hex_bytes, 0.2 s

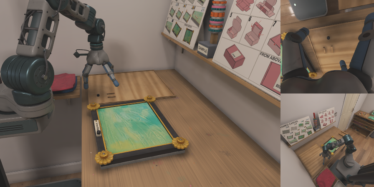R -198 424 1016, 1 100 0, 66 -1 75, 146, tips 0 -82 158, 124 0 138, 0 83 158, -123 0 139. Base. Camera 520, 0 44 90, 100 -1 0

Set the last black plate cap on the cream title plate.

8217F48177D07A952A3478008797FD8008008008007917FE800800800800800800
